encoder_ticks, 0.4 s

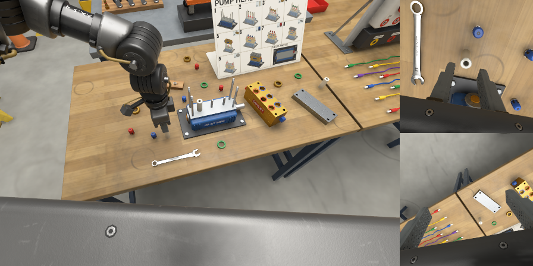R joints -4 139 11 103 -80 48 114, 374 -510 450, 0 0 -100, 0 100 0, 110. L joints 101 18 -119 115 -63 -1 112, 450 141 87, 1 0 -100, 95 31 1, 34. Torso joints 742. Base. Head 3 60. Camera 116 3 620, 50 2 -87, 5 -100 0
2000,3629,2173,3217,1136,2596,3346,110,3194,2247,695,3353,1335,2032,3323,34,742,0,0,2048,2080,2733

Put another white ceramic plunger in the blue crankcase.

2000,3629,2173,3217,1136,2596,3346,110,3154,2242,682,3325,1348,2006,3302,34,742,0,0,2048,2080,2733
